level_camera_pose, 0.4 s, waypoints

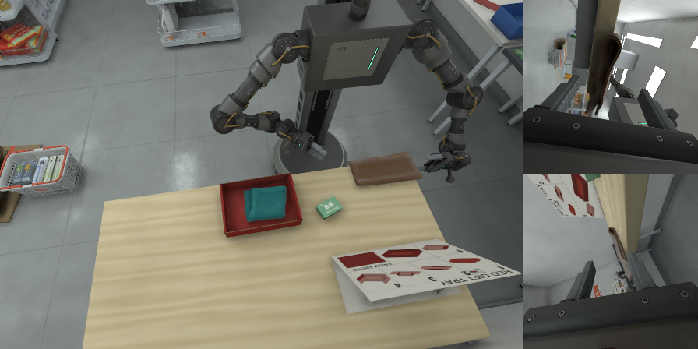R 248 952 579, 77 13 -63, -2 98 17, 50. L 696 992 553, -97 -17 -15, 17 -99 2, 90. Base. Camera 995, -2 89 45, 100 2 0
R562738395577513437498598517050 L674748388403483485517401502090 B500500500

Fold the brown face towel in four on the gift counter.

L666748387403483485517401502090
